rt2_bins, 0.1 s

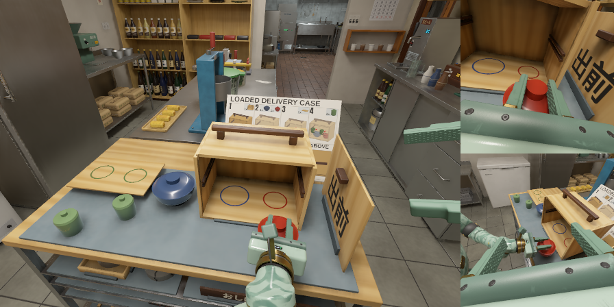R 420 -185 1202, 35 85 -40, 93 -27 25, 110. L 540 -50 932, 98 -11 -19, -12 -99 0, 33. Base. Head 9 33. Camera 164 13 1370, 83 13 -55, 15 -99 0

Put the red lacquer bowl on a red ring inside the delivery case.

0 128 128 128 128 128 128 0 136 128 127 128 128 128 255 128 128 128 128 128
